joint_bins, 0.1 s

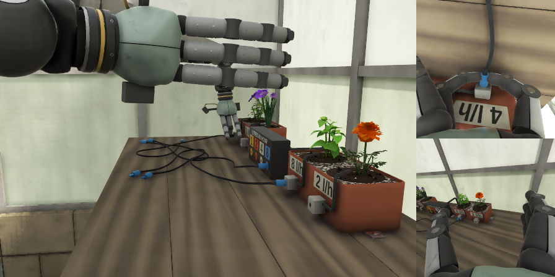R joints -23 13 50 142 -63 1 144, 446 -301 1115, 89 44 -7, 44 -90 -4, 126, tips 0 -75 145, 23 74 147, 0 74 147, -23 74 147. L joints 82 52 -116 34 -61 28 -6, 560 627 844, 9 -8 -99, -6 99 -9, 6, tips 0 11 128, 23 -103 129, 0 -13 130, -23 -103 129. Torso joints 772. Base. Camera 386 -727 1099, 7 98 -19, 100 -7 0

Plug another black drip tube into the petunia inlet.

128 128 128 128 128 128 128 255 128 128 128 128 128 128 128 128 128 128 128 128 128 128 128 127 128 128 128 0 128 128 128 128 128 128 128 128 128 128 128 128 128 128 128 128
